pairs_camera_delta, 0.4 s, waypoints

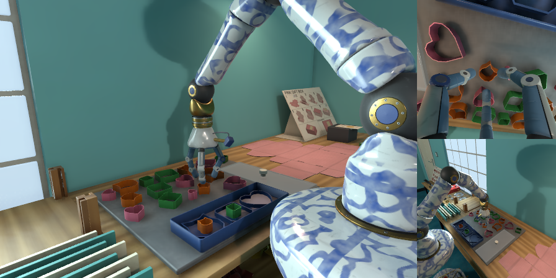R -13 108 805, 3 97 23, -92 12 -38, 46, tips 0 -31 146, 27 16 146, -27 16 147. Base. Camera 354, -3 -97 -23

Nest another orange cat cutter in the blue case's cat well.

position x=-1 y=+32 z=+9 rotation rx=+0.1 ry=+0.0 rz=+0.0 grip=+1 thumb thumb_x=+0 thumb_y=+0 thumb_z=+0 index index_x=-1 index_y=-1 index_z=+0 middle middle_x=+0 middle_y=+0 middle_z=+0
